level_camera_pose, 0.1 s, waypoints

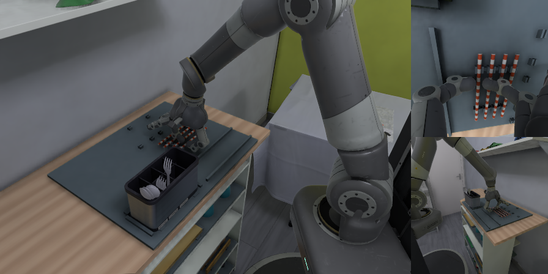R -52 655 827, -14 99 10, -81 -17 57, 11, tips 0 -19 158, 30 125 157, 0 15 160, -30 125 157. Base. Camera 681, 1 60 80, 100 -2 0
R487664457486599510419483557011t500500500i500500500m500500500r500500500 B500500500

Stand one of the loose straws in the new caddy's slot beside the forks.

R487664457487599510419483557006t500502500m500497500r500499500
